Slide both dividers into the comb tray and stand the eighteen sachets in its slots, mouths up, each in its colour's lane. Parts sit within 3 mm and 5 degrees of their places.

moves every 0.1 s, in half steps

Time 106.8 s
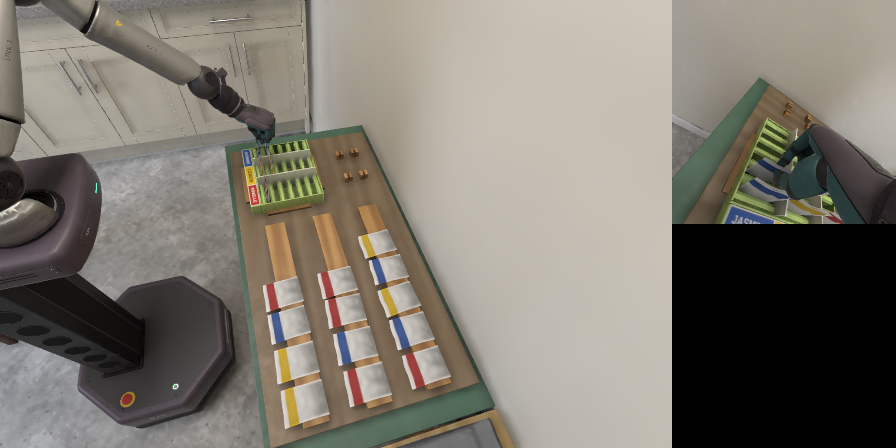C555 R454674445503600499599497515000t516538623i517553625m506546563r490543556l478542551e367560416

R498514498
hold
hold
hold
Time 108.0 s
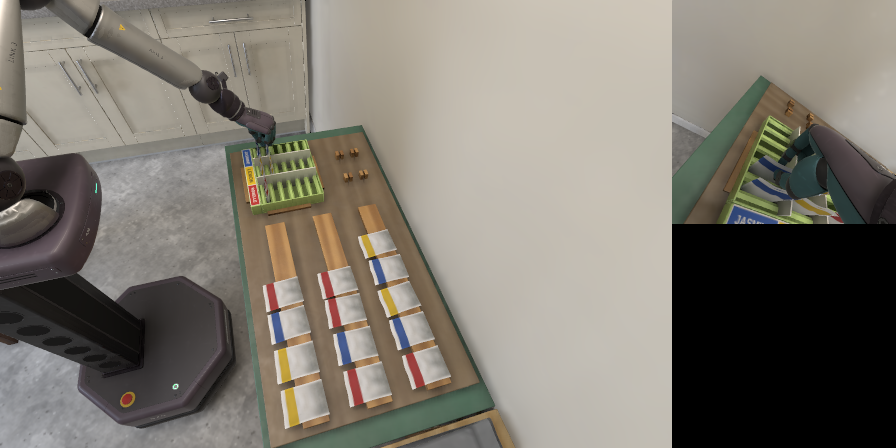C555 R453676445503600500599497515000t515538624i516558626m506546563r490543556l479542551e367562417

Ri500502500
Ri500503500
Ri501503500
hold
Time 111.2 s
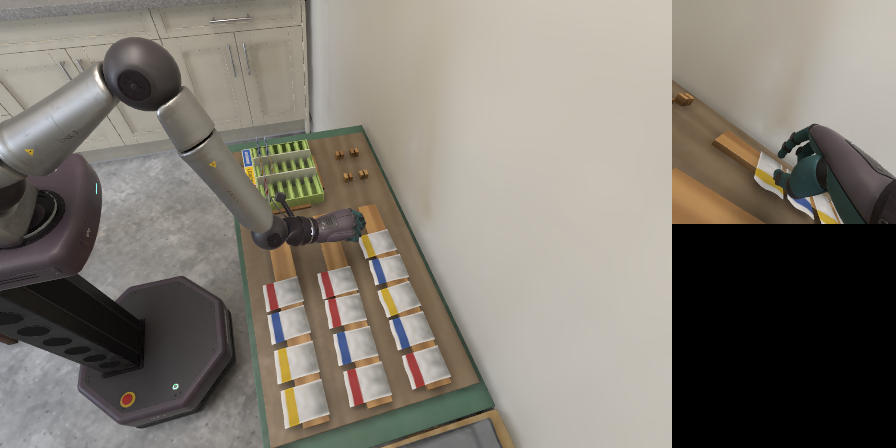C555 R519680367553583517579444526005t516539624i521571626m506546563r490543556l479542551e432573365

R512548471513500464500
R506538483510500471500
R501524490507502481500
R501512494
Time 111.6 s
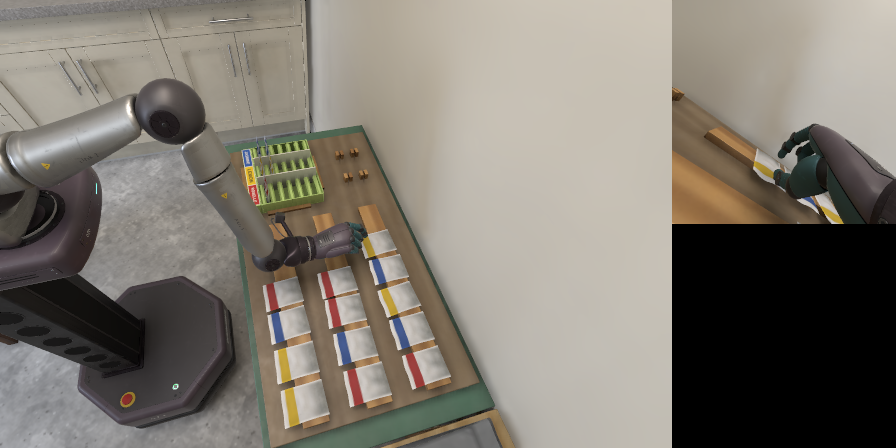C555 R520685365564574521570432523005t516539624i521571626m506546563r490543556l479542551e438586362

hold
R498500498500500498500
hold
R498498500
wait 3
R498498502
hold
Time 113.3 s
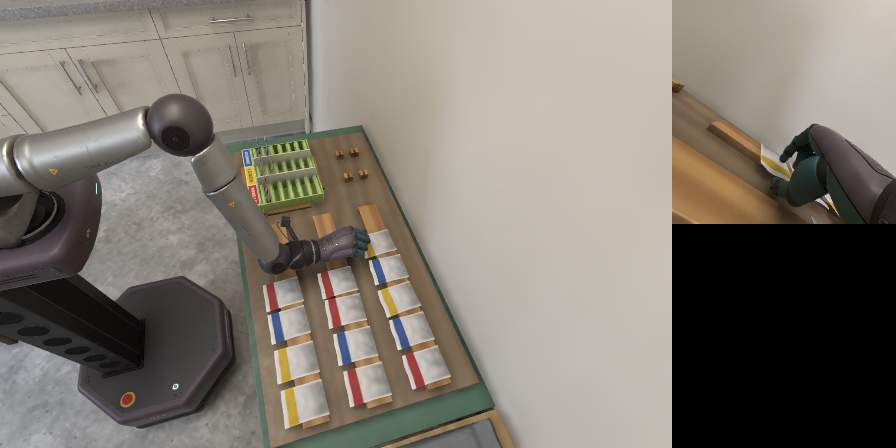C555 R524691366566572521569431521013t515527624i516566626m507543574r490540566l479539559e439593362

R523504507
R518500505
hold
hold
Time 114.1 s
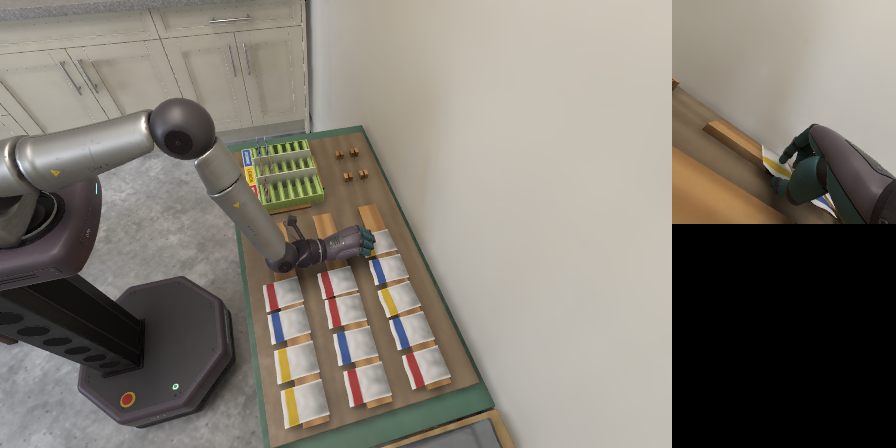C555 R527691367566572521569431521008t515530624i516563626m507543574r490540566l479539560e440594362

R498484500t500504500i500494500
R498482500t500504500i501494500
R500482500t500504500
R500482500t500503499i501496498
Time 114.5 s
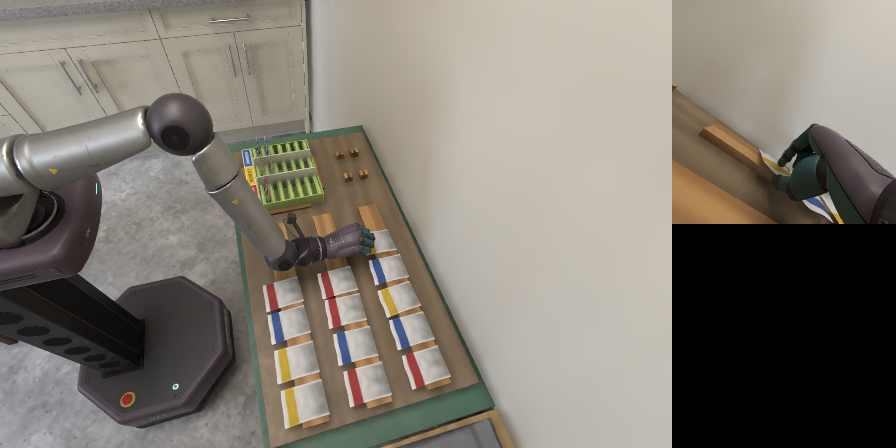C555 R527689367566572521569431521002t515534625i516559626m507543574r490540566l479539560e439592362

R500484500t501506498i501492497m500500498r500500498l500500498
R500486500t501510496i501489495m500500497r500500497
R502484500i501491497l500500497
R502478500t501509497i502491497m500500497r500500497
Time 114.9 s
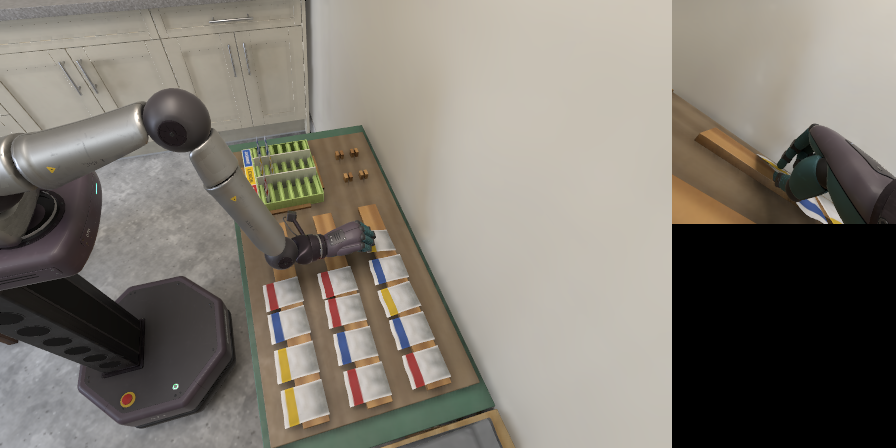C555 R527687367566572521569431521000t516537623i516555624m507543571r490540564l479539558e439590362

R504464503500500502500m500500497r500500497l501500498
R497442510497500508500m500500497l501501498
R491418519496502514500i501492497m500500497r500500497l501501498
R475394531493504523500
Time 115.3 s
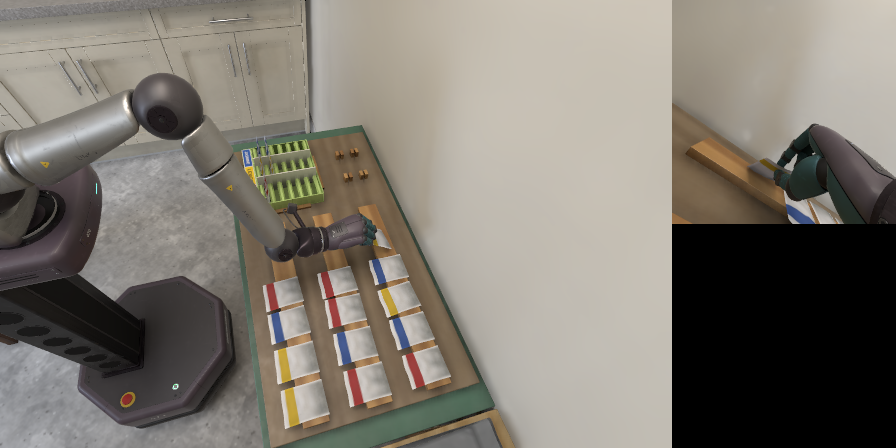C555 R527679368564574520571433522000t516539623i517554625m507543568r490540561l479540555e436582363

R458384542492506531500m500500497r500500497l500500498e423356533
R440388556489506537500e404352537
R424400568488506541500i501492497m500500497r500501498l500500498e396364536
R414418579488506541500
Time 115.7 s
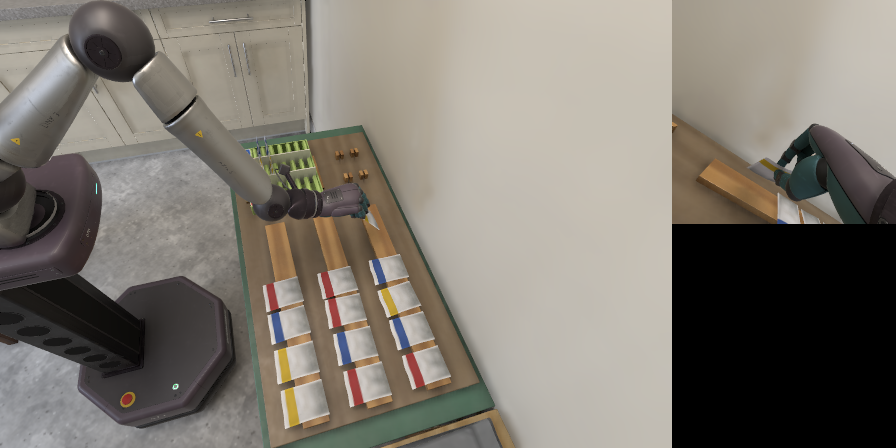C555 R519662376550585514582448523000t516539623i517554624m507544565r491540558l479540553e423560369

R409432586490506541500
R406444592490506539500m500501499r499501499l500501499
R404452595491506537500
R401460597491506535500
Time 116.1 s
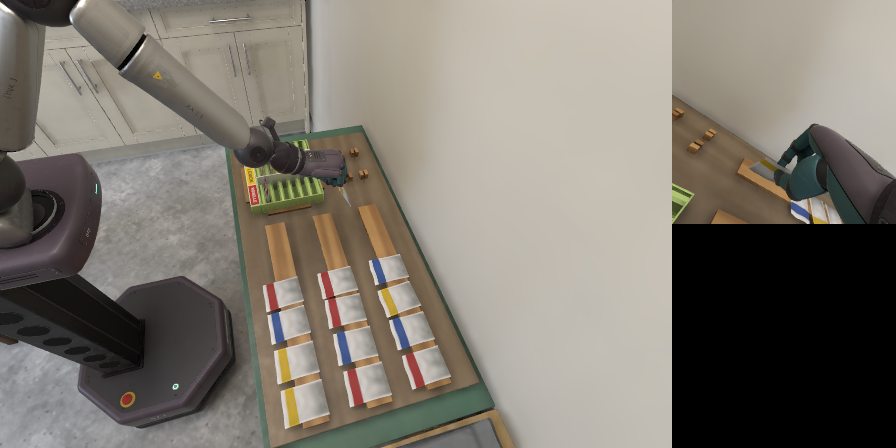C555 R504653390531595508592468522000t515539623i516554624m507544563r490542557l479541552e407545374

R401466599493504533500m500501499r500501499l500501499
R401474599493504533500
R401480599494504531500
R399488601494504527500
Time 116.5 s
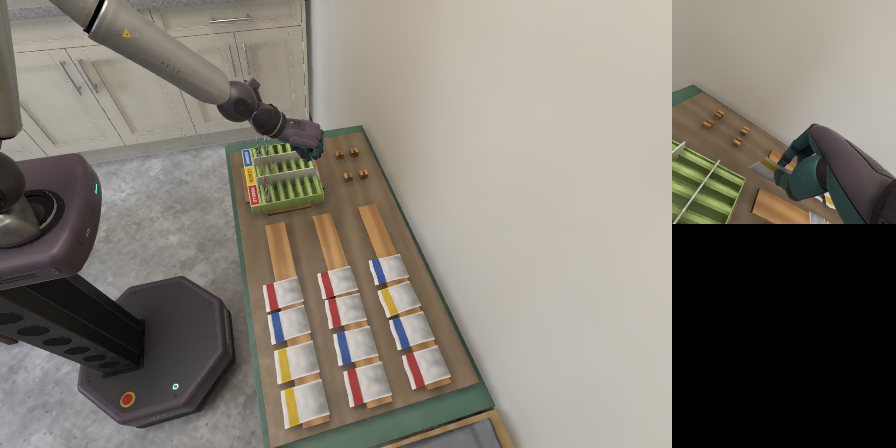C555 R490649404516599504596484521000t515539623i516554624m507545563r490542556l478542551e393540381

R399496599495504523500
R402506595495504520500
R411512586496502514500
R425516570497502510500
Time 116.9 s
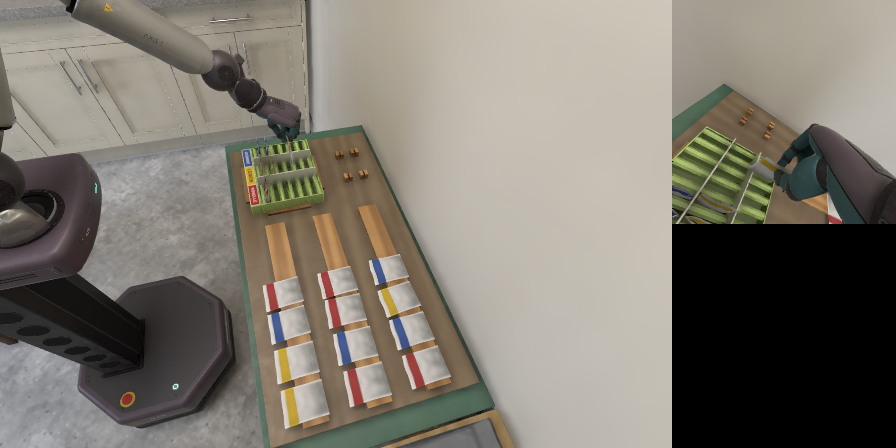C555 R472649422502600500598498519000t515539623i516554624m507545562r490542556l478542551e382540390

R444516553
R466512529
R482506514
hold
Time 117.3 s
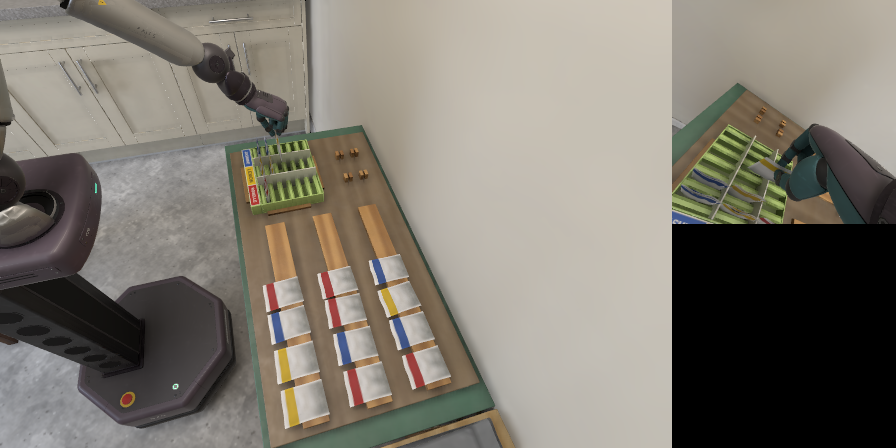C555 R465651428500600499598500518000t515539623i516554624m507545562r490542556l478542551e376542395

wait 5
R499498496
hold
Rt502506498r500501500
hold
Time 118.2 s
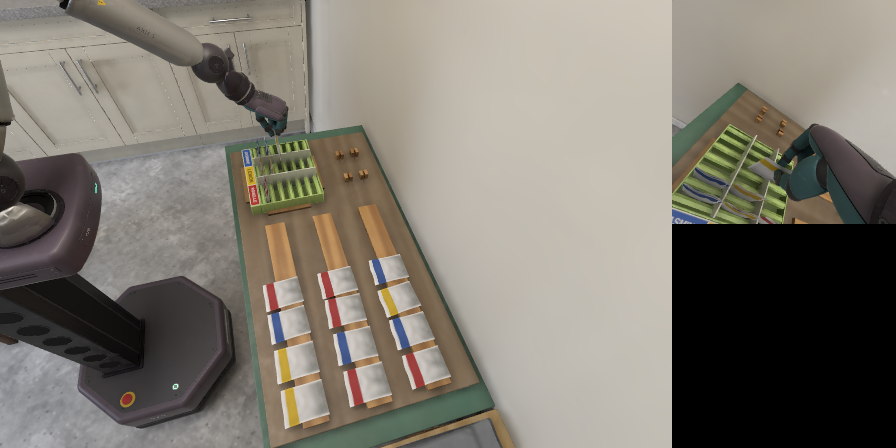C555 R465652428500600499598500518000t516539623i516554624m507545562r490543556l478542551e376542395

hold
R500520498502498502500
R500544498501496504500
R500570498
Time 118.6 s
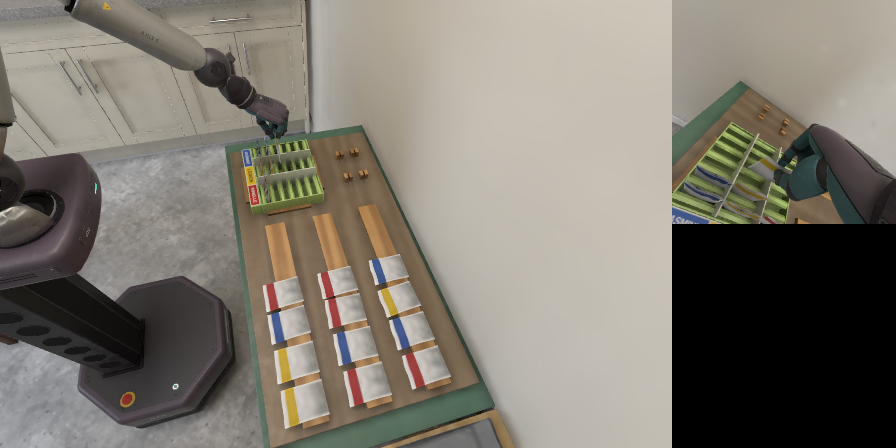C555 R465655428499600500598501519000t516539623i516554624m507545562r490543556l478542551e378542396

R500582498
R498586498
R498584498
R498572498
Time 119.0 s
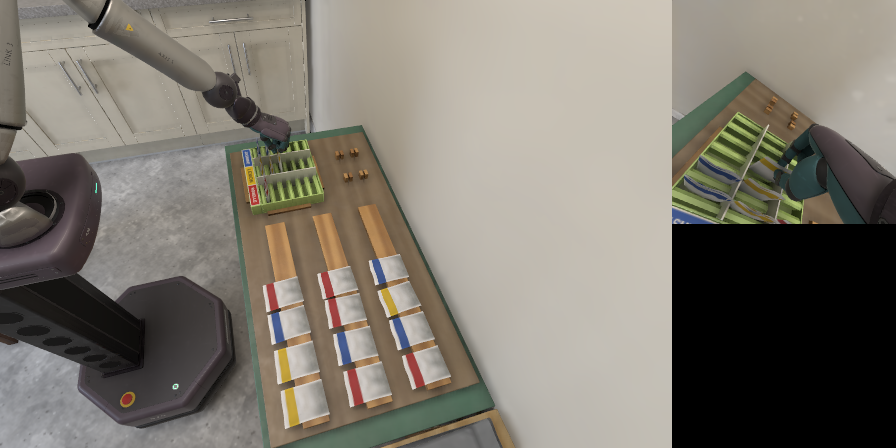C555 R465669429498600500598502520000t516539623i516554624m507545562r490543556l478542551e383549401

R498560498
R498542498
R498528498
hold
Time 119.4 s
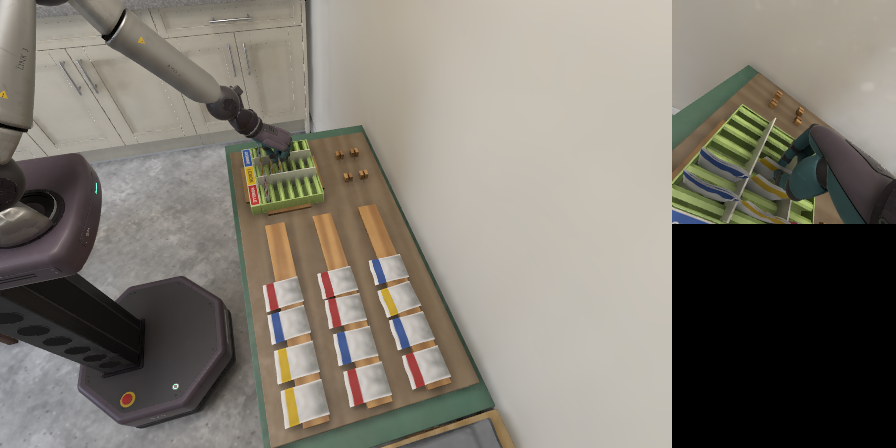C555 R465676429498600500598502520000t516539623i516554624m507545562r490543556l478542551e386554405

R498506498
hold
hold
hold
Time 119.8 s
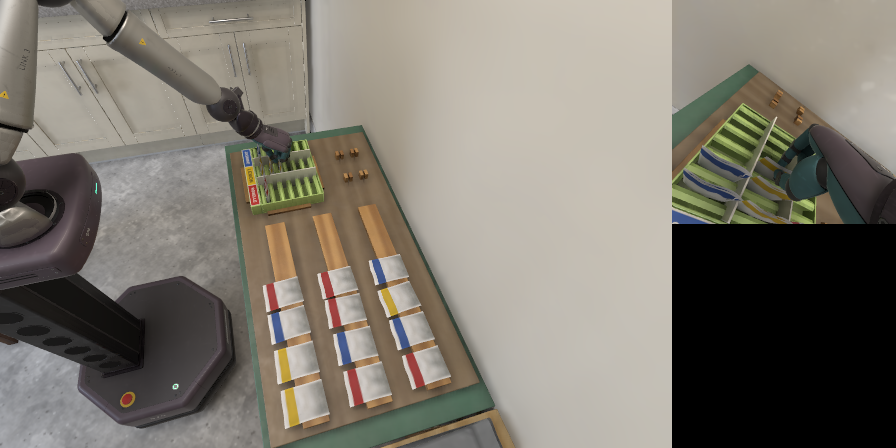C555 R465677429498600500598502520000t516539623i516554624m507545562r490543556l478542551e386555406

Rt500501500i500502500l501500500
Rt499500500
Rt500501500i500502500
Rt500501500i499502500
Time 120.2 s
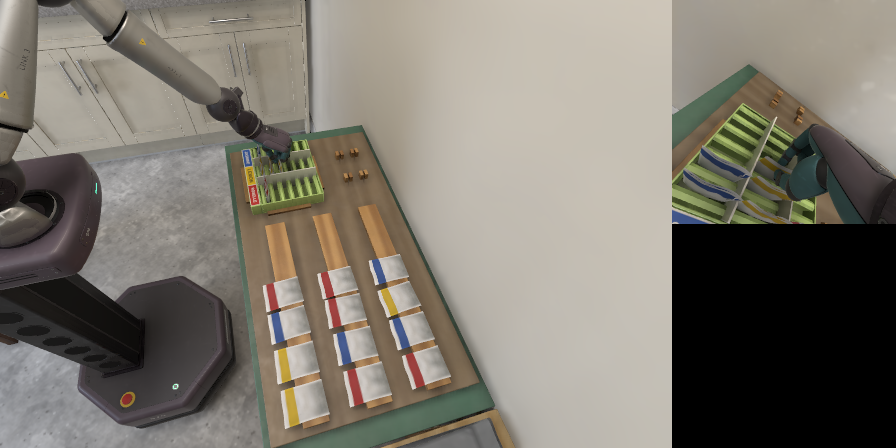C555 R465677428498600500598502520000t516539623i516557625m507545562r490543556l479542551e386555406

Ri499502500
Ri499502500
Ri500502500
Ri500502500
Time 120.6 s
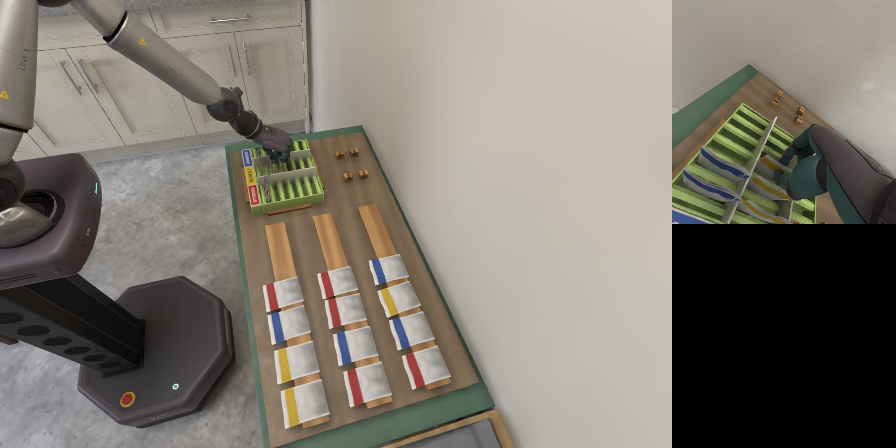C555 R465677428498600500598502520000t516539623i516560625m507545562r490543556l479542551e386555406

Ri500502500
Rt500499500i501503500
hold
Ri501503500
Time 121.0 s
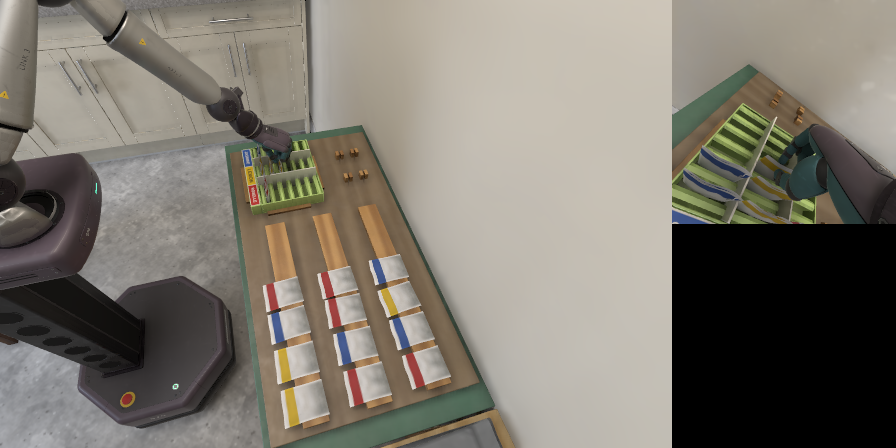C555 R465677429498600500598502520000t516539623i517563625m507545562r490543556l479542551e386555406

Ri501503500
hold
R500490498i501503500
R500476498i501503500
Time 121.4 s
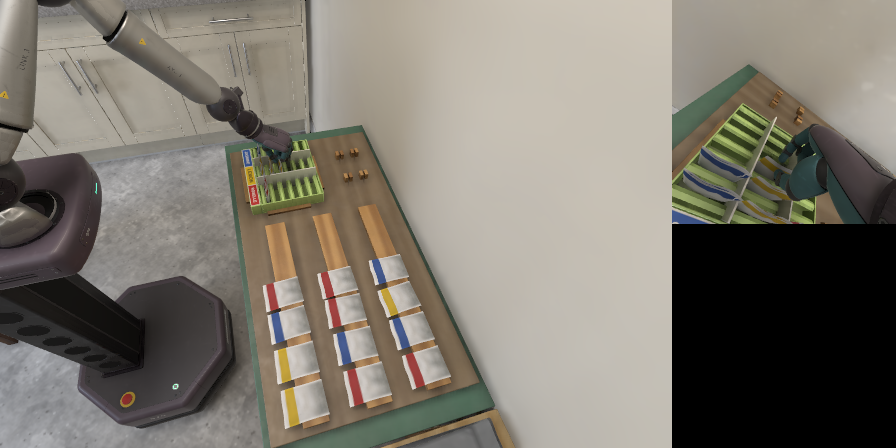C555 R465676429498600500598502520002t516538623i518566625m507545562r490543556l479542551e386555405

R501452496i501503500
R499426492i501504501
R498414471500496502500i501504501
R495420435500492502500i501503501
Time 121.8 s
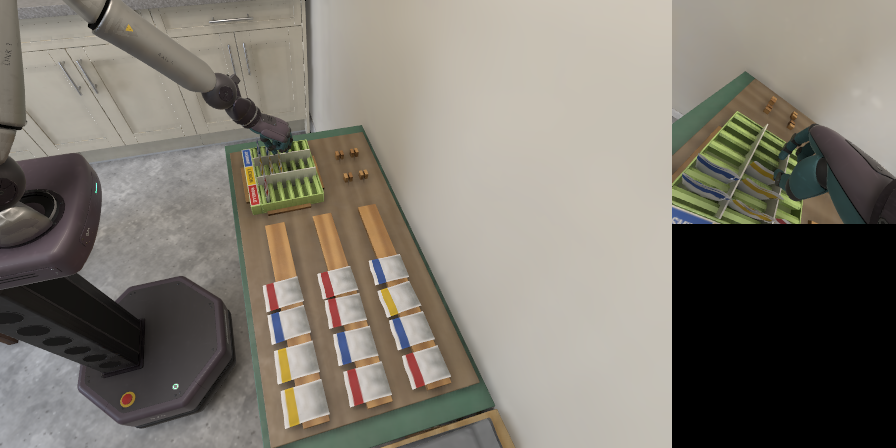C555 R465666427498600500598502521005t516538623i519570626m507545562r490543556l479542551e384549401

R494442398500488500500i501501500
R494464374500486498500i501500500
R493482364503486494500i501500500
R492494359503488490500i501500500
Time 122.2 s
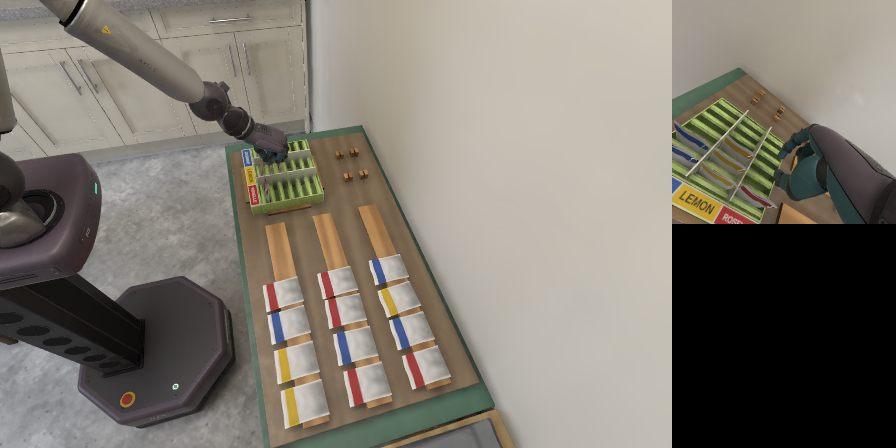C555 R465660408499600500596501528005t516538623i520571626m507545562r490543556l479542551e388538384

R490502357504490486500
R490506357506490483500e531480409
R488510357507492479500e534490418
R488512357509492477500e539498427
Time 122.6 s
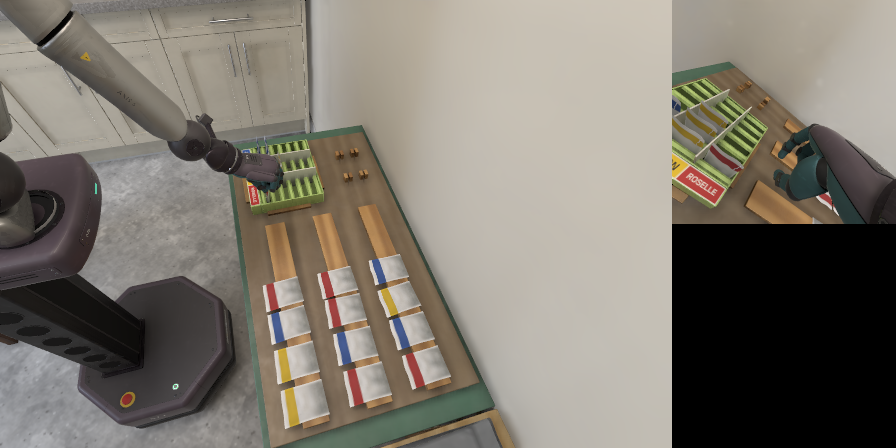C555 R464661388507600503594492532005t516538623i521571626m507545562r490543556l479542551e393534368

R488514359510494473500e546508434
R488516359512494471500e557518437
R486520359512496469500
R486524359513496467500
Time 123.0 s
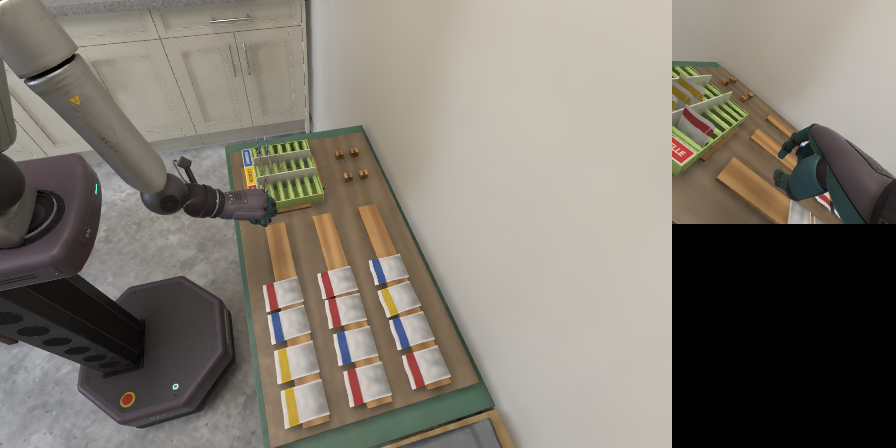C555 R463664363524597510590474534005t516538623i521571626m507545562r490543556l479542551e401537358

R487532361513498465500
R487542365513500464500
R486554371516502460500
R487568381516504456500
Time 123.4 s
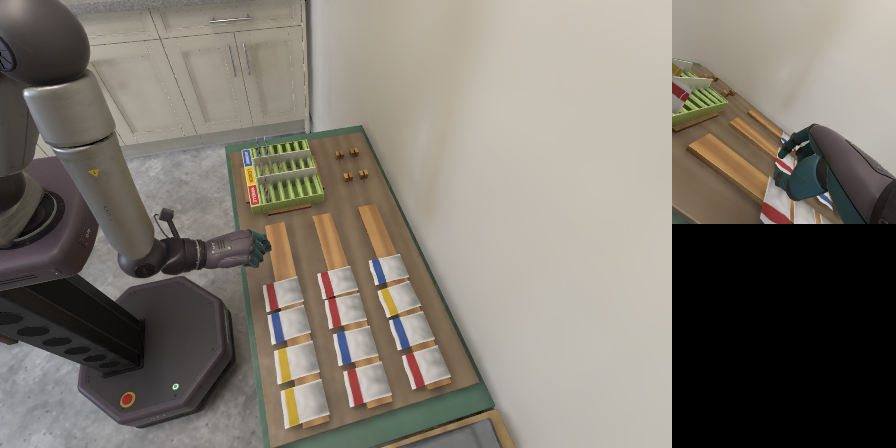C555 R462670342543589516583454532005t516538623i521571626m507545562r490543556l479542551e419550345

R486576397516506456500
R487580417514508460500
R490570440513508465500
R491556460510506473500
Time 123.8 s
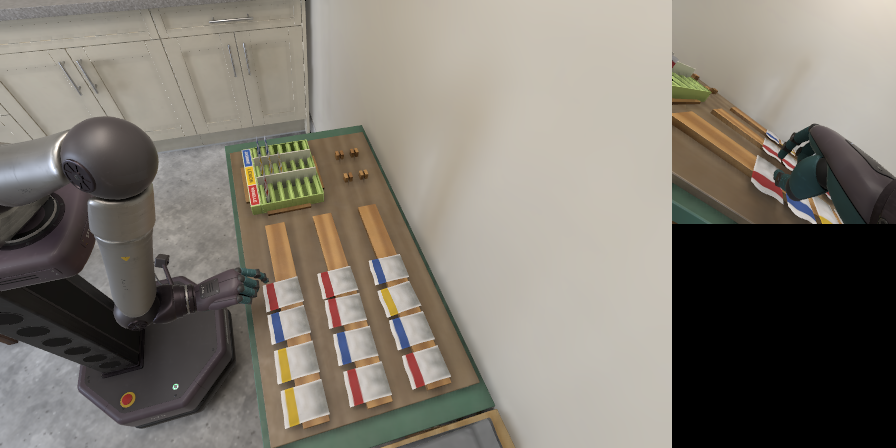C555 R461682329561576521572436525005t516538623i521571626m507545562r490543556l479542551e434576326

R495538477506504483500
R497522490503502490500
R499508496
hold
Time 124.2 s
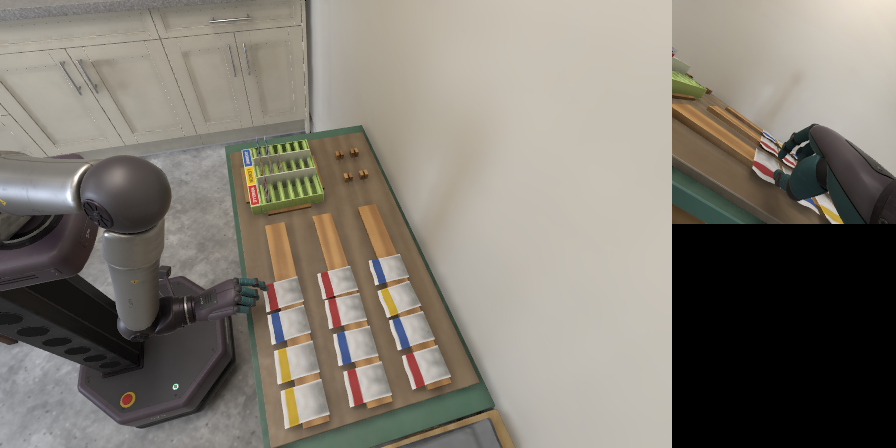C555 R461686327566572522569431522005t516538623i521571626m507545562r490543556l479542551e436586320

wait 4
R498500502
hold
hold
R503508505500502500500t499489502i494498500m499498512r500497510l500497509
R507518507
R511526508500502498500i495497500
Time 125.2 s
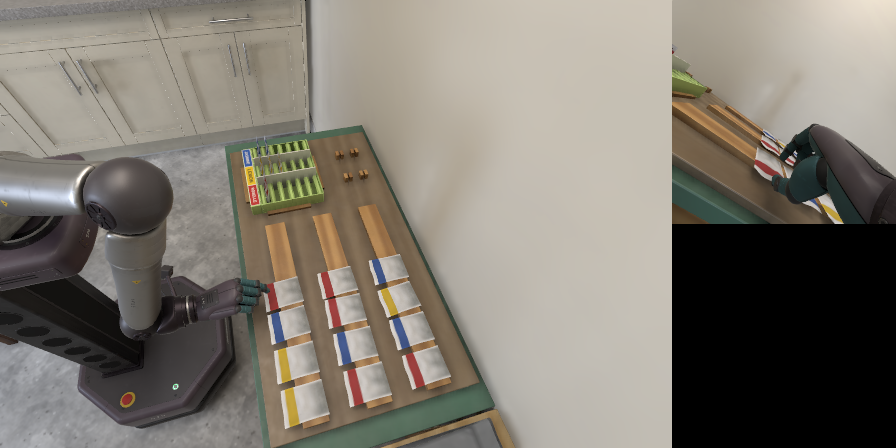C555 R462687328566572521569431522012t515530625i515570626m506543573r490540565l479539558e436587320

R513530508t500496500i499497500m500500502r500500502l500500502
R515524506m500501501r500500501
R520518505
R523510507
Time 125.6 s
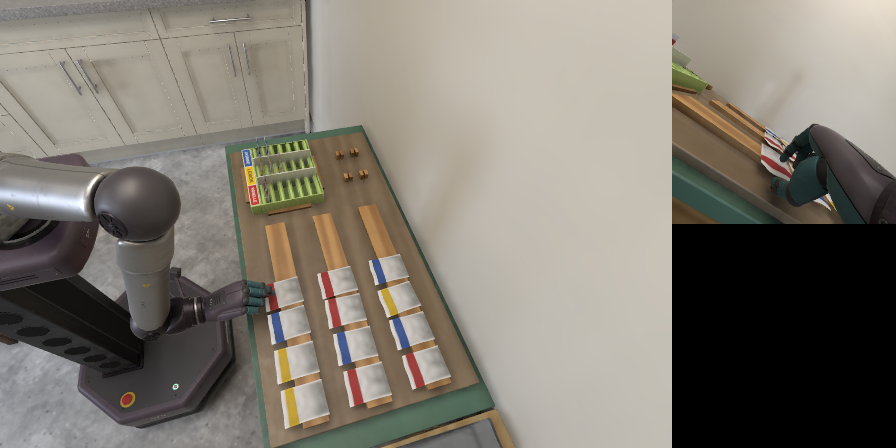C555 R464691329566572521569430521013t515527624i515567626m506543574r490540566l479539559e437591320

R523504509
R517500506
hold
hold
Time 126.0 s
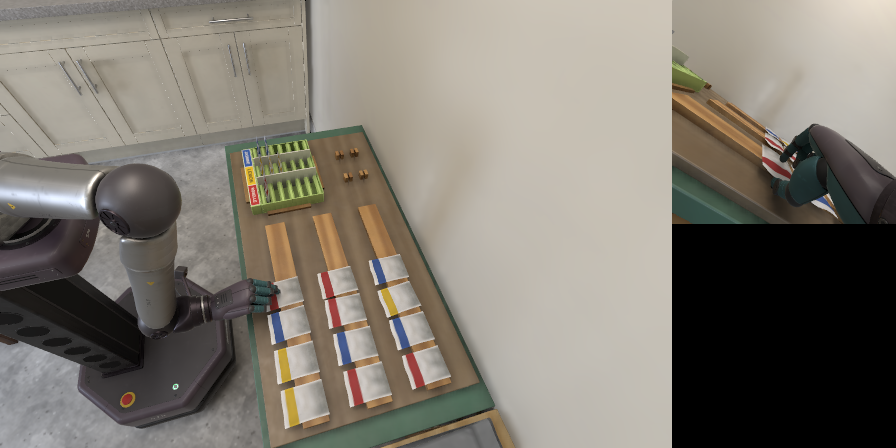C555 R467692330566572521569430521013t515528624i515567626m506544574r490540566l479539559e437590321

hold
Rt500499500
hold
hold
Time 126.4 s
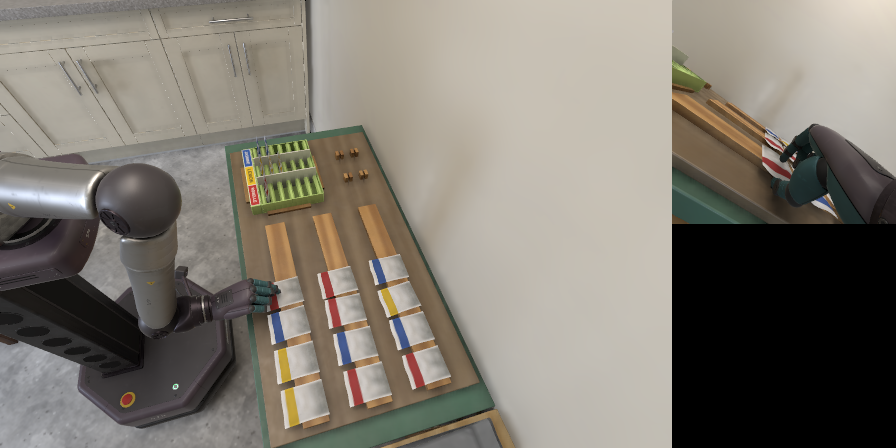C555 R467692330566572521569430521013t515528624i515567626m506544574r490540566l479539559e437590321

R498496500t500504500i500494499
R498490500
R498486500t500504500i500494500
R498484502t500504500i500496500
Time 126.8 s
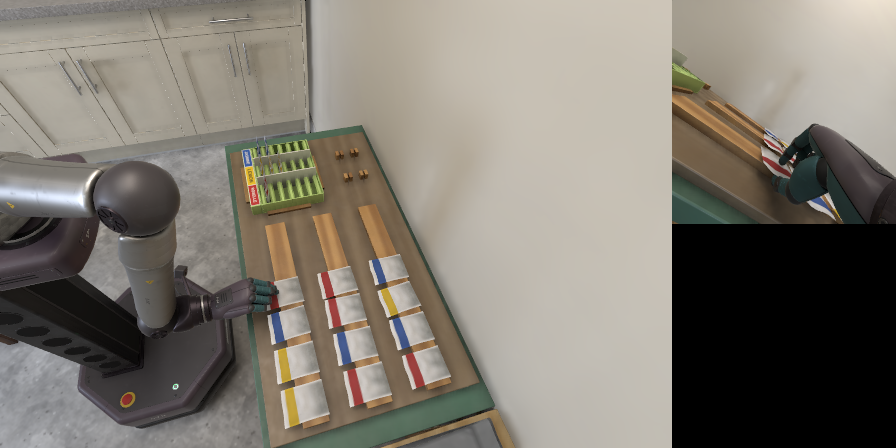C555 R467690330566572521568430521006t515532624i515561625m506544574r490540566l479539559e437589321

R498484502t500504500i500496500
R500484502i501495500
R500484500t500504500i501495500
R502484500t500501500i500498500
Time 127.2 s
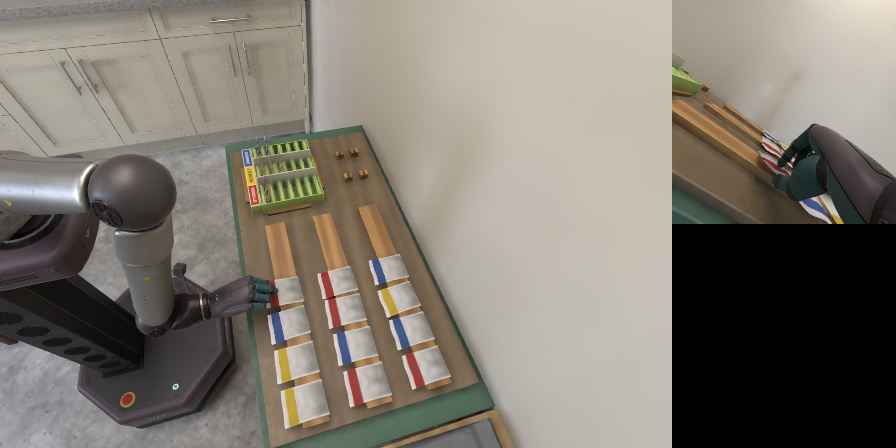C555 R467688330566572521568430521002t515534624i516558626m506544574r490540566l479539559e437587322

R500486500t500505498i500495498m500500499r500500499l500500499
R502484500t501509497i501491496m500500497r500500497l500500497
R502476502498500502500t501510496i502491496l501500497
R505464507497502506500t501510497i502491497m500500497r500500497
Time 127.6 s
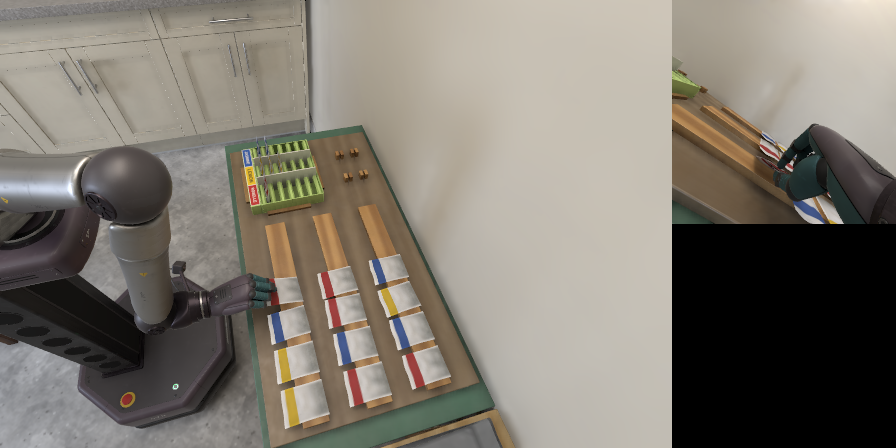C555 R468685330566572521569431522000t516538623i516555624m506544572r490540564l479539557e436584323

R506444513496502514500m500500497r500500497l501501498
R509426521493504523500i501492497m500500497l501501498
R506414529491504533500t500507498i501491497m500500497r500500497l500500498
R503410535488506541500m500500497r500500497l500500498
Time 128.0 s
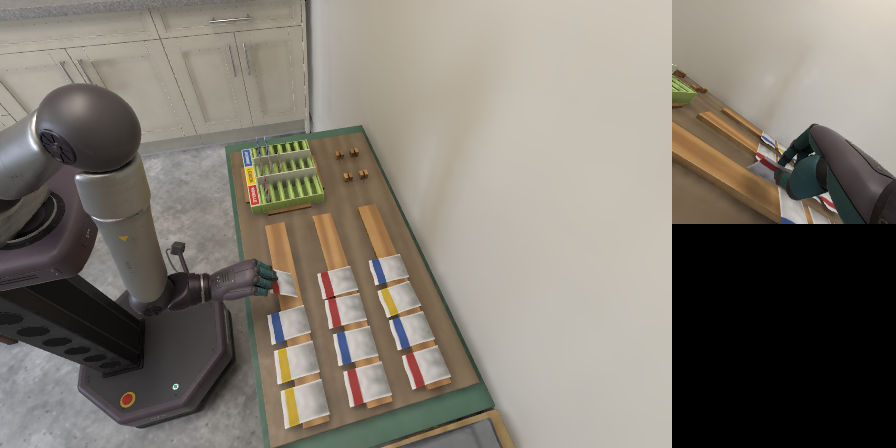C555 R469675333557581517577441523000t515539623i517555625m506544568r491540560l479540554e430567330

R498414542487508547500
R495418550487508549500t501507498i501491496m500500497r500501497l500501498
R492420570487508549500
R492424588487508547500m500500497l500501498
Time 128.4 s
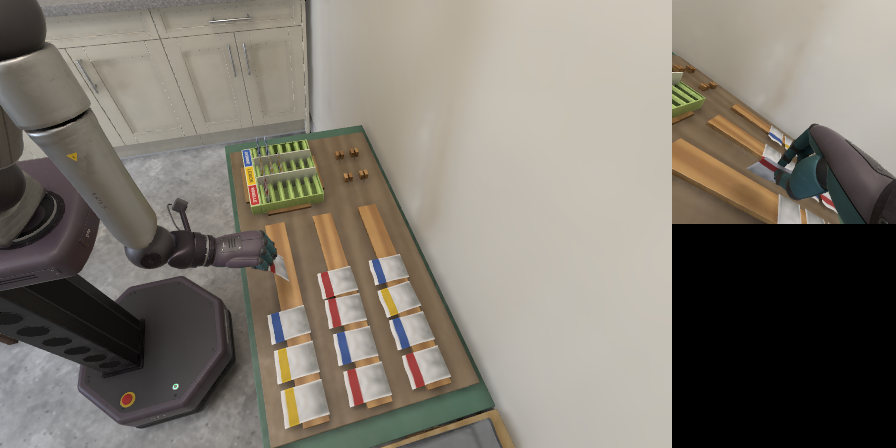C555 R468662342534594509591465523000t515539623i516554624m506544565r491541557l479541552e411543344

R490430610488508543500m500500497r499501499
R490436624488508539500
R491446634492506531500
R491454638492504527500t502507498m500501499r500501499l500501500
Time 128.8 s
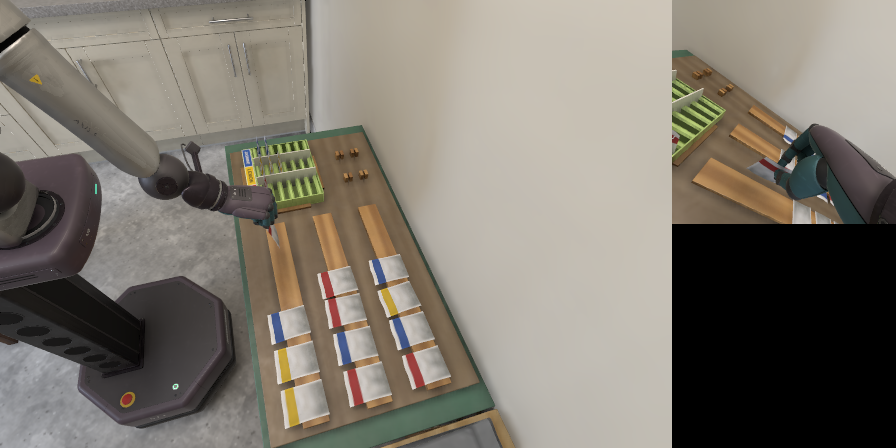C555 R467653361515599503597485520000t515539623i516554624m506544563r490541557l478541551e391530353

R490464642495502522500
R492472644495502520500
R489482646498502516500
R489492646498502514500
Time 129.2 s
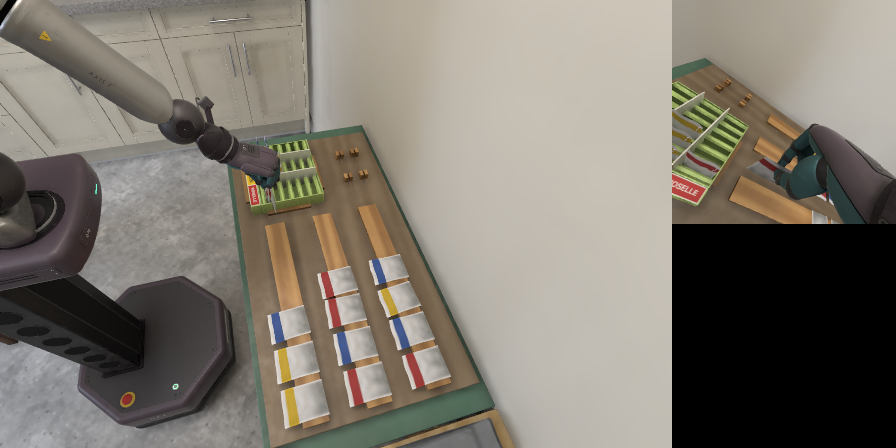C555 R466649381505600500598495519000t516539623i516554624m506545562r490542556l478542551e383529363

R490502640499502510500
R492512630499502508500
R493516606
R493518578500500502500
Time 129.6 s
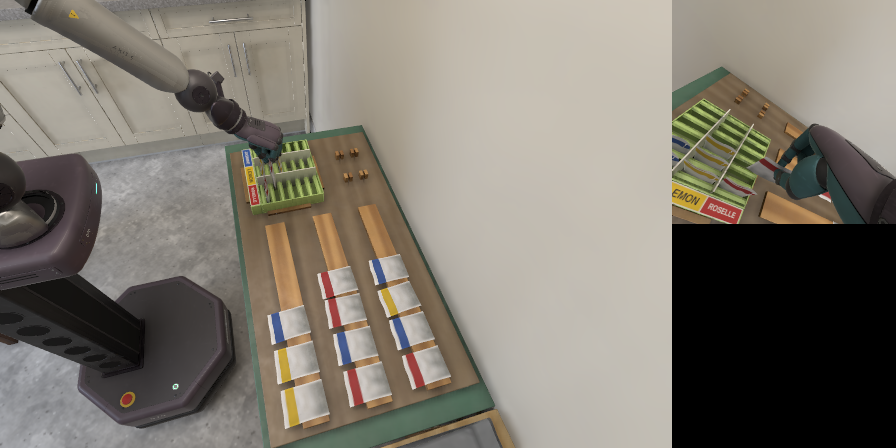C555 R464651404500600499598500518000t516539623i516554624m506545562r490542556l478542551e380533379

R496512544
R497506520
hold
R498500500
hold
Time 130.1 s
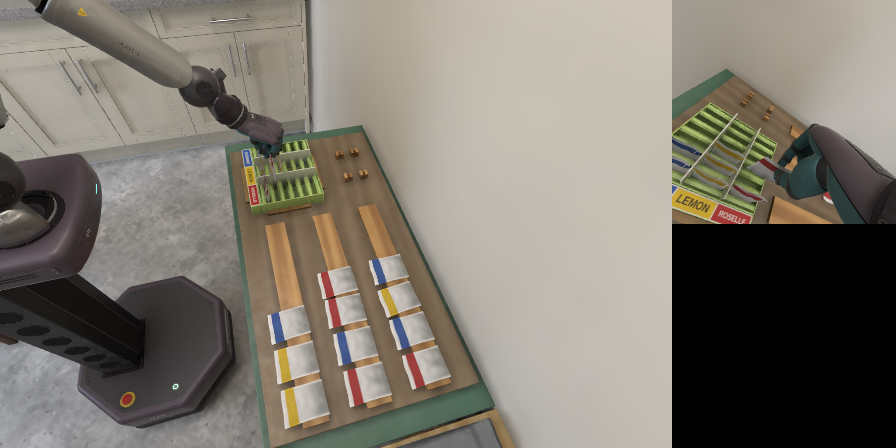C555 R464652408500600499598500518000t516539623i516554624m506545562r490542556l478542551e379535383

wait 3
R499498496
hold
hold
R499520496500500502500
R497542493
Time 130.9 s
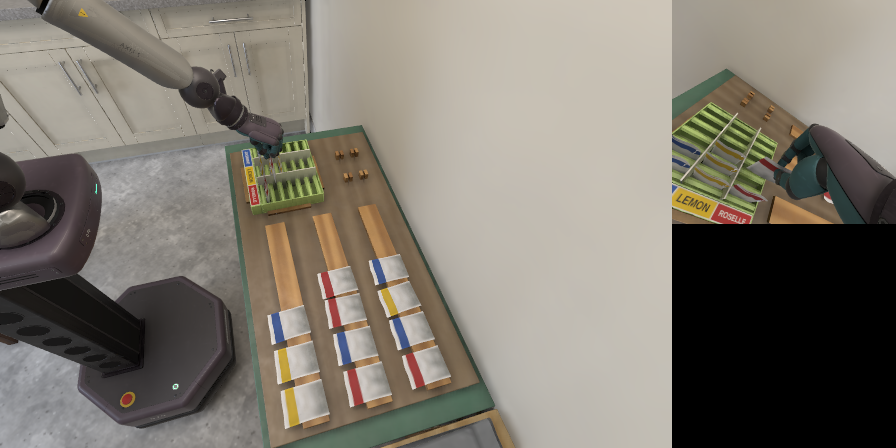C555 R464653408500600499598501519000t516539623i516554624m506545562r490542556l478542551e380535384

R499568494
R499582496500500502500
R498586498
R498584498
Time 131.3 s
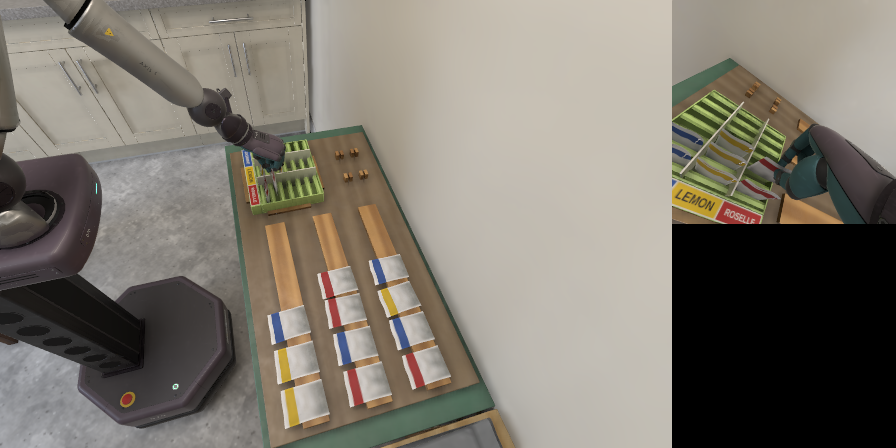C555 R464664408498600499598502519000t516539623i516554624m506545562r490542556l478542551e386541389

R499572496
R499560496
R498544498
R498528498
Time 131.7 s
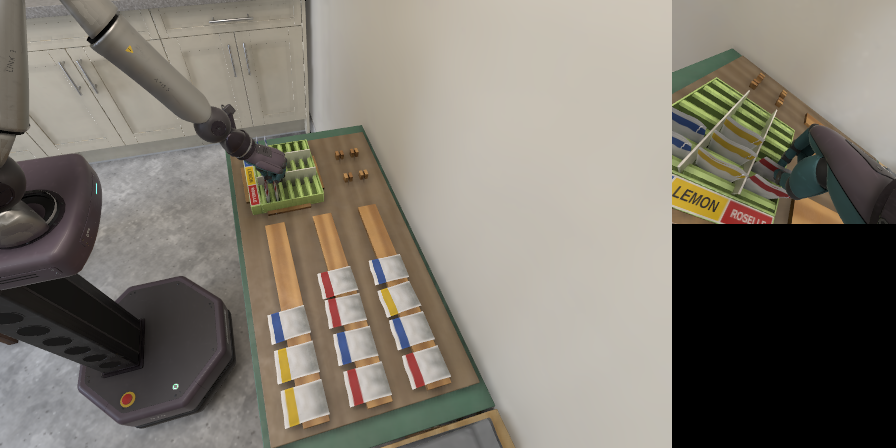C555 R464676408498600499598502519000t516539623i516554624m506545562r490542556l478542551e391548395

R498514500
R498506498
hold
hold
hold
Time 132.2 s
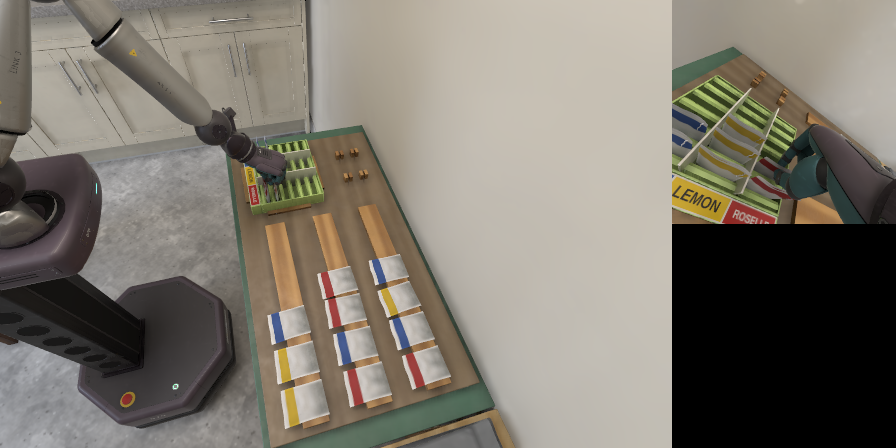C555 R463677408498600499598502519000t516539623i516554624m506545562r490542556l478542551e392550396

Rt501500500i500502500l501500500
Rt501500500
Rt500501500i500502500
Ri500502500
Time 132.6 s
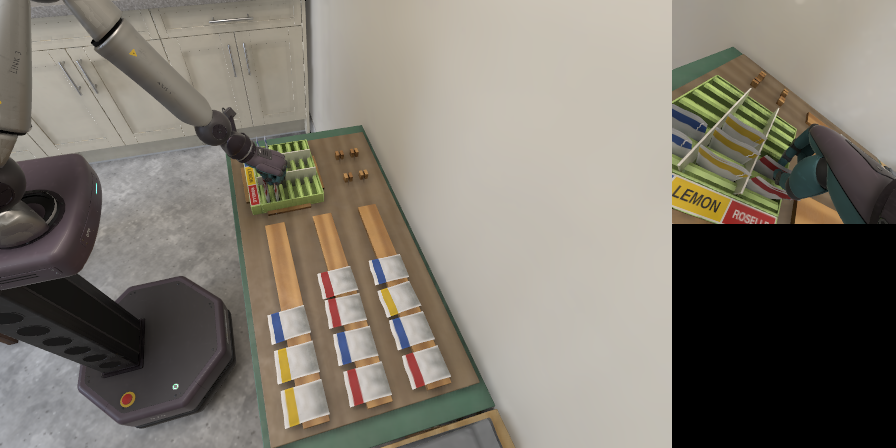C555 R463677408498600499598502519000t516539623i516557625m506545562r490542556l479542551e392550396

Rt499501500i499502500
Ri500502500
Ri499502500
Ri499502500
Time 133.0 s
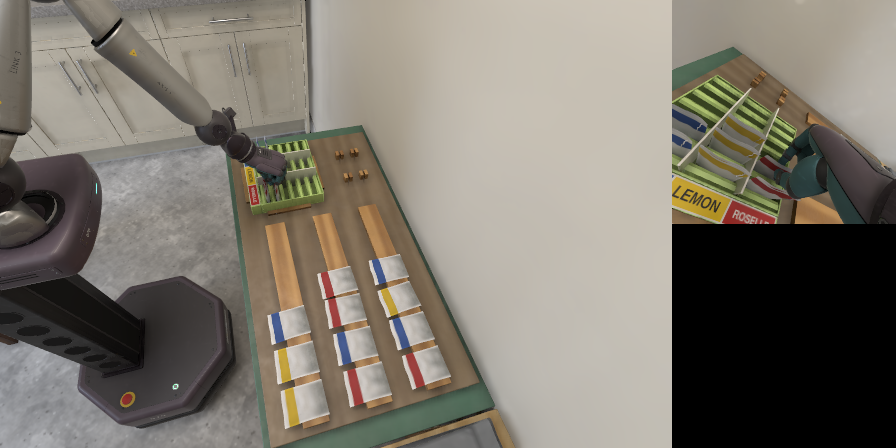C555 R463677408498600499598502519000t515539624i516559625m506545562r490542556l479542551e392550396

Ri499502500
Ri501503500
hold
Ri501503500
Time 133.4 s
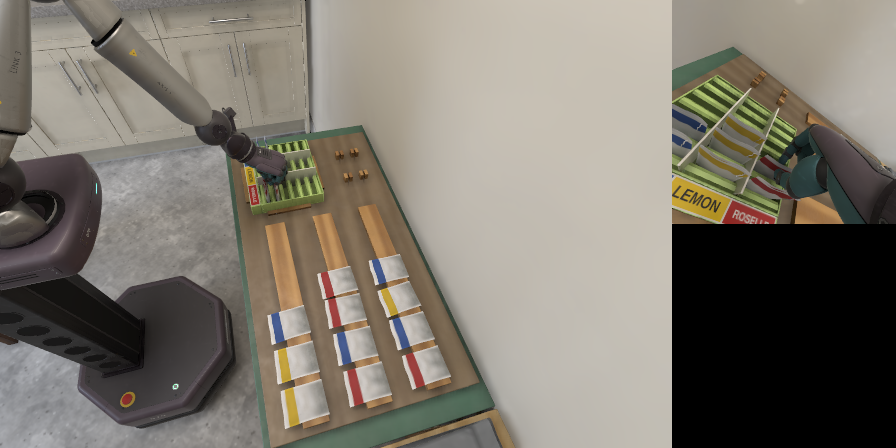C555 R463677408498600499598502519000t515539623i516563625m506545562r490542556l479542551e392550396

Ri501503500
hold
R498490498i501503500
R498476498i501504501
